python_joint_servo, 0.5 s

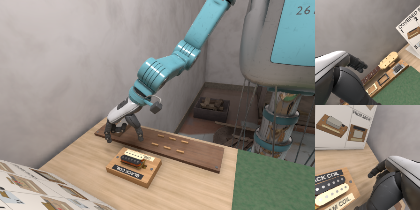R joints 15 29 -6 89 -5 -83 66, 460 -464 74, 0 -1 -100, 47 -88 1, 56, tips 15 -2 125, 15 96 125, 6 43 74. L joints 101 16 -79 101 63 -97 80, 480 14 419, 0 0 -100, -100 0 0, 96, tips 15 12 123, 21 -106 124, 4 -106 125. Torso joints 446. Base. Camera 773 -169 414, -77 -42 -48, -45 89 -7
right.servo_j([0.254, 0.504, -0.100, 1.550, -0.083, -1.450, 1.151])
right.gripper.move(0.056)
right.move_thumb(0.015, -0.002, 0.125)
right.move_index(0.015, 0.096, 0.125)
right.move_middle(0.006, 0.043, 0.074)
left.servo_j([1.758, 0.287, -1.383, 1.757, 1.104, -1.685, 1.399])
left.gripper.move(0.096)
left.move_thumb(0.015, 0.012, 0.123)
left.move_index(0.021, -0.106, 0.124)
left.move_middle(0.004, -0.106, 0.125)
torso.move(0.446)
base.move(0.000, 0.000, 0.000)

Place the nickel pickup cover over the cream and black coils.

right.servo_j([-0.187, 0.922, 0.073, 1.619, 0.636, -0.845, 0.483])
right.move_thumb(0.015, -0.003, 0.125)
right.move_middle(0.007, 0.043, 0.074)
left.servo_j([1.758, 0.287, -1.384, 1.756, 1.104, -1.685, 1.398])
